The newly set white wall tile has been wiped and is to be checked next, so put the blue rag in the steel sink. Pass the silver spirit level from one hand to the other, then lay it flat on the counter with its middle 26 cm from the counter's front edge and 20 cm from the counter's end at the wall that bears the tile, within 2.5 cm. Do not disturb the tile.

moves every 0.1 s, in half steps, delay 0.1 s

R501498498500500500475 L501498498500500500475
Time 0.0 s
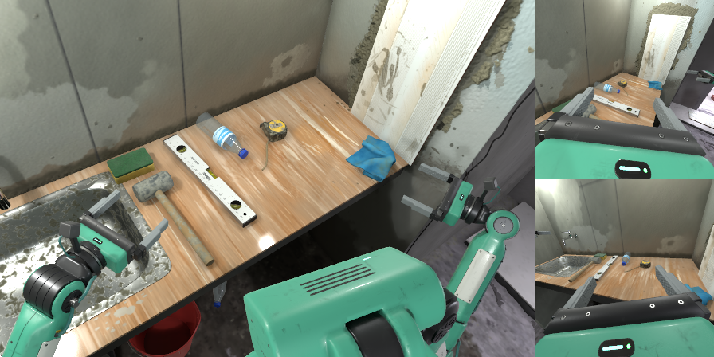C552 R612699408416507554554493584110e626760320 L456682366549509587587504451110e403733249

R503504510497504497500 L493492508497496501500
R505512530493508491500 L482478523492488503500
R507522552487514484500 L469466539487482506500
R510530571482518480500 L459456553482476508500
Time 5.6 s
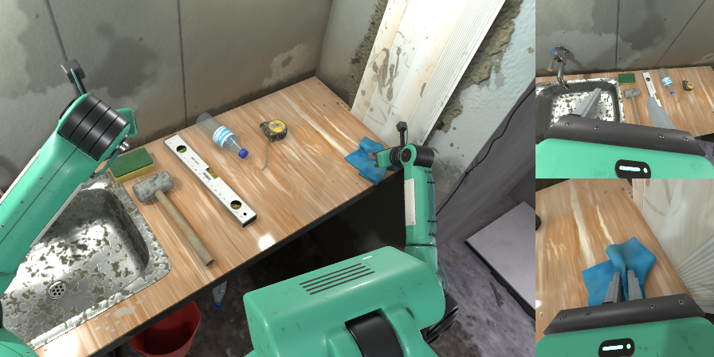C552 R615754479472572564592500540009e627749357 L438649388476570567594500534085e400670302

R497508497498500499495
R497502497497500501495
R491480494497498501500
R485452494498496499500
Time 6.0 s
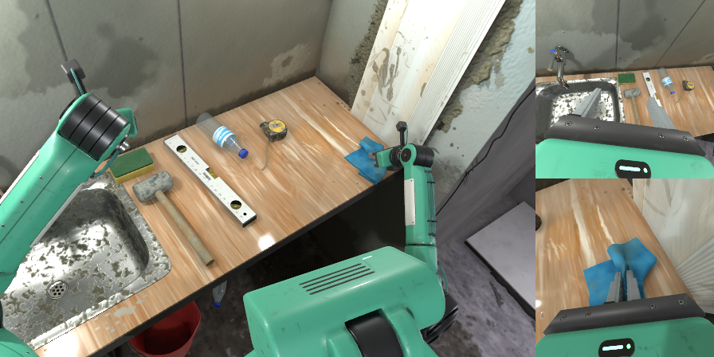C552 R614753479472572563591500541008e627749358 L439649388476570567594500534085e400670302

R479416494500494500500
R474394494502494501500
R471384492502492501500e487476553
R463390489500488500500e480474555
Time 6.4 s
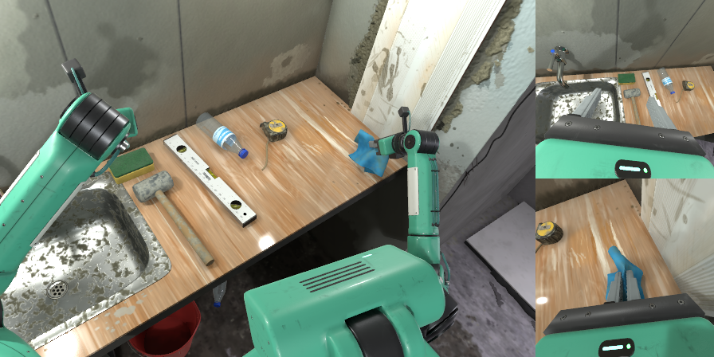C552 R609734478469572562590500545008e627745365 L439649388476570567594500534085e400670301

R447398483503484499500e489472549
R431412474503480497500
R415430464503474497500
R404444459504470495500
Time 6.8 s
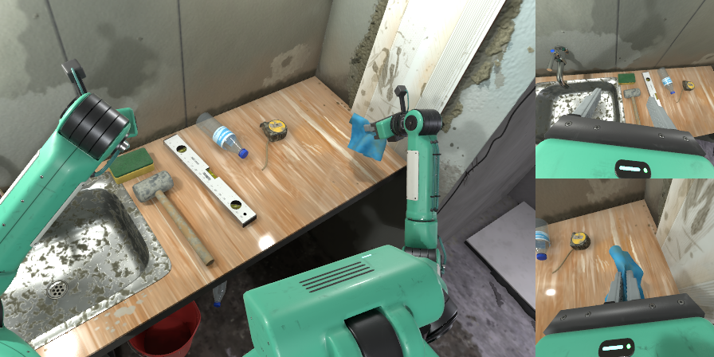C552 R598718475464572560584498554008e626741372 L439649388476570567594500534085e400670302

R397460456504466495500
R396472454504466495500e485490520
R392482452504466495500
R393488450505464493500
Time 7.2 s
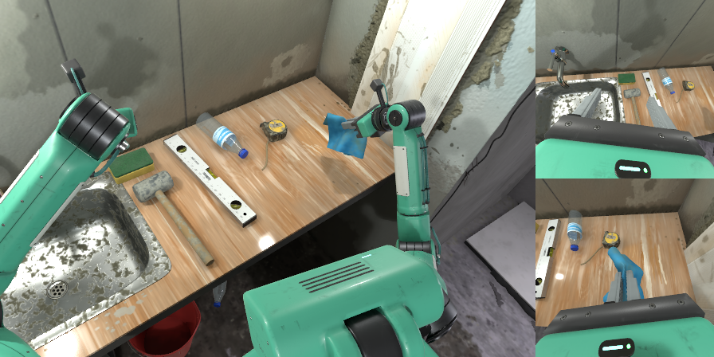C552 R574710465453572551568493573008e622739378 L438649388476570567594500534085e400670302

R392494448504464495500
R392496448504466495500
R392498448506468496500
R394496447506470496500
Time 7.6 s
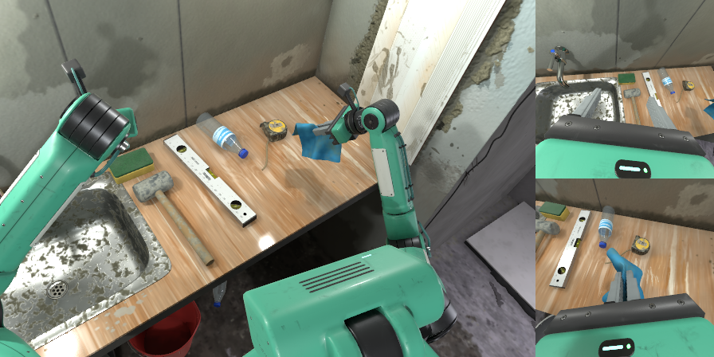C552 R554710457446573543551488585008e618739380 L438649388476570567594500534085e400670302

R394496447505472498500
R395496445503474497500e458498520
R395498445504474495500
R398498444506476496500
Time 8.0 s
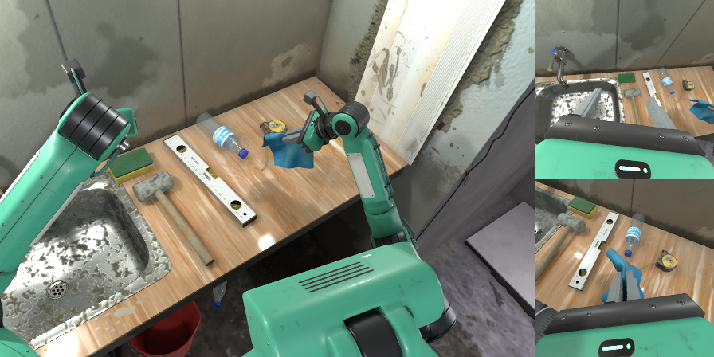C552 R532710446441573534534484593008e609739384 L438649388476570567594500534085e400670302

R398498444505478498500
R398496444505480498500
R398496444503480497500
R400496443503480497500
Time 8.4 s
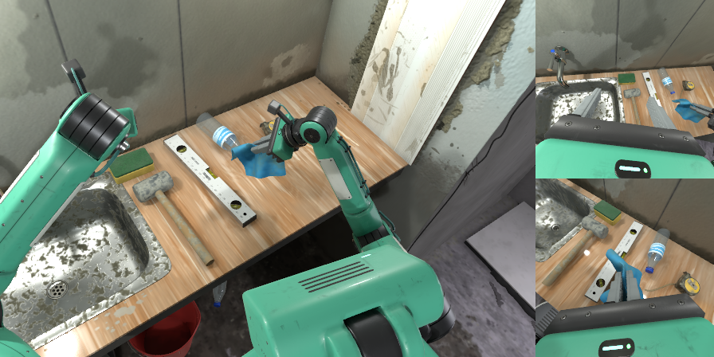C552 R508710434438574527517479596008e594739388 L438649388476570567594500534085e400670302

R400498443504482500500
R400498443504484500500
R400496443505484498500e428492508
R400496443503484497500e426488507
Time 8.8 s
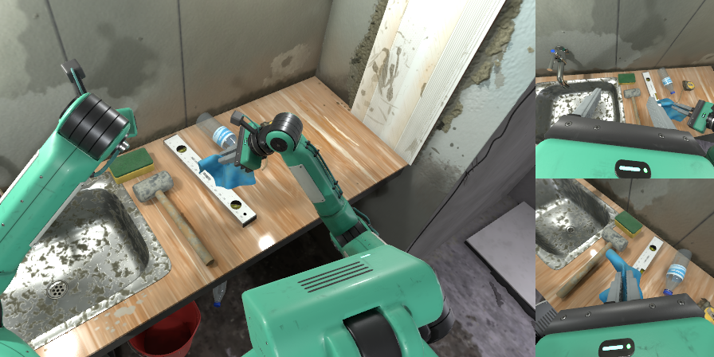C552 R487710423436574522506476597008e579739389 L438649388476570567594500534085e400670302

R400498443503484497500e424490502
R403498441503486499500e422490496
R403496441504486500500e422488495
R403496441504488500500e422486490
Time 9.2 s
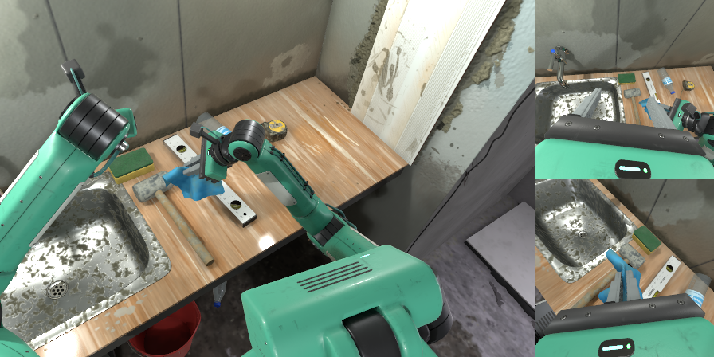C552 R469710413436575517497475597007e567737389 L438649388476570567594500534085e400670302

R401500441505488498500e421484488
R403502441503488497500e424484485
R402504443503486499500e426484481
R404506444504486500500e429482478
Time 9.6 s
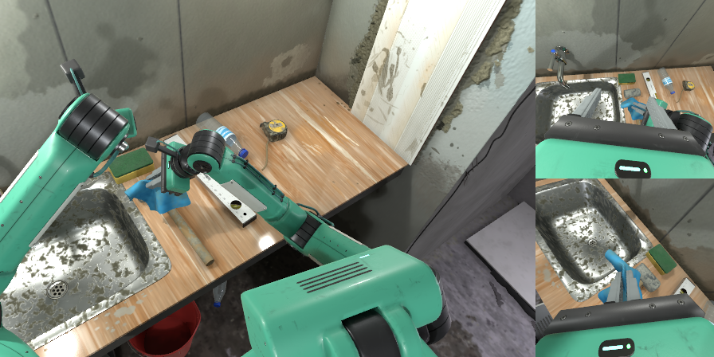C552 R448711402436576514488472595007e551734387 L438649388476570567594500534085e400670302

R404512444504488500500e432482477
R404518444504488500500
R405524447503488499500
R406530449503488497500
